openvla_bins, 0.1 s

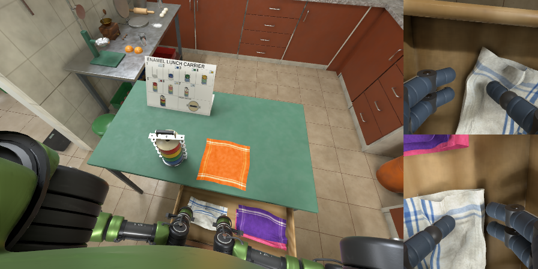R 92 453 814, 1 53 85, -21 83 -52, 32, tips 0 -25 145, 12 24 146, -12 24 147. L -73 422 831, 0 53 85, 21 -83 52, 32, tips 0 25 146, 12 -24 147, -12 -24 146. Base. Camera 1670, 0 -53 -85

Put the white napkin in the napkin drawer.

128 125 126 128 128 128 67 128 128 128 128 129 127 128 128 128 128 125 126 128 128 128 68 128 128 128 128 127 128 128 128 128 128 128 128
